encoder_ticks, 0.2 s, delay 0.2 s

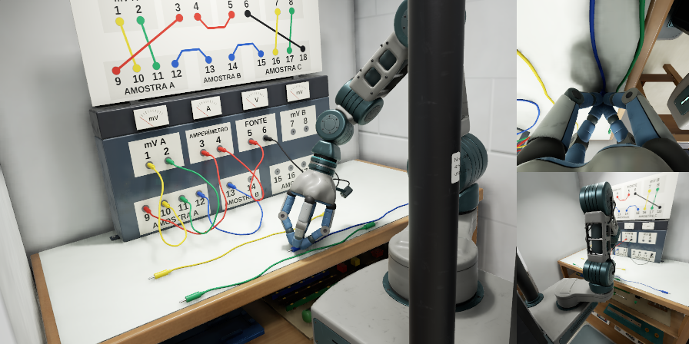R joints 62 -73 0 143 -31 27 -107, 360 53 24, 2 46 -89, -70 64 32, 2, tips 0 -13 157, 13 0 157, 0 8 155, -9 0 155. Torso joints 582. Base. Camera -341 549 441, 83 -49 -28, -53 -84 -10
2759,1218,2050,3677,1701,2351,830,2,0,-13,157,13,0,157,0,8,155,-9,0,155,582,0,0,2048

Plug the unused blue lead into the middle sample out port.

2816,1151,2050,3629,1691,2388,870,0,0,7,146,-16,0,138,0,-16,139,15,0,139,581,0,0,2048
